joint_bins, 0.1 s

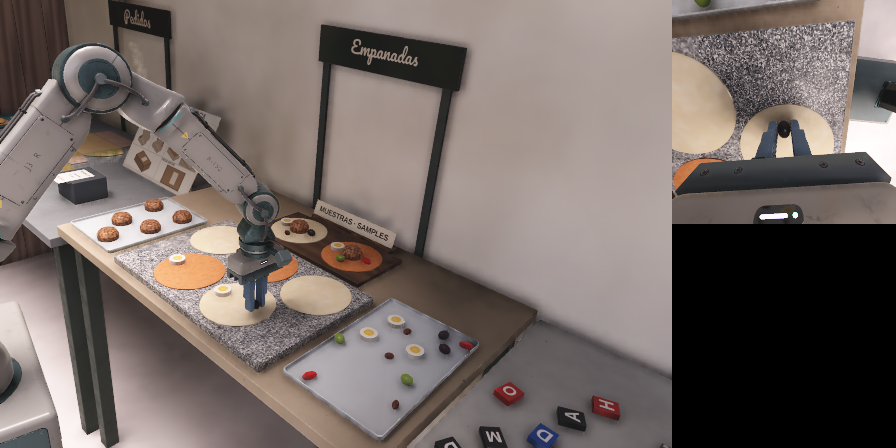R joints -13 36 -17 104 14 43 66, 567 -6 871, 0 -1 -100, -98 -20 0, 18. Torso joints 490. Base. Camera 110 -804 1489, 58 70 -42, 80 -60 9

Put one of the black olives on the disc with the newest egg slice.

128 129 128 129 128 126 128 39 128 128 128 128
